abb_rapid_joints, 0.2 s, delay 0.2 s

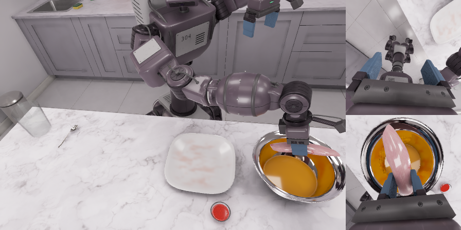R joints 92 29 -50 42 -113 82 -2, 860 -120 190, 32 10 -94, 51 -86 8, 34. L joints 128 48 -79 92 -57 97 -107, 542 14 412, 0 0 -100, 0 -100 0, 94. Torso joints 223. Camera 1016 -612 753, -63 33 -70, 55 83 -10
T_ROB_R: MoveAbsJ [92.3,29.0,-50.1,42.4,-112.6,82.3,-2.4], vmax, fine, tool0;
T_ROB_R: g_MoveTo 34.1;
T_ROB_L: MoveAbsJ [127.9,48.5,-79.1,92.1,-57.4,97.0,-106.8], vmax, fine, tool0;
T_ROB_L: g_MoveTo 94.0;
Set_torso [222.9];

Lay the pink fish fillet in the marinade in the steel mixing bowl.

T_ROB_R: MoveAbsJ [92.2,28.9,-50.2,42.3,-113.0,81.8,-2.0], vmax, fine, tool0;
T_ROB_R: g_MoveTo 32.2;
T_ROB_L: MoveAbsJ [127.9,48.4,-79.1,92.0,-57.4,97.0,-106.8], vmax, fine, tool0;
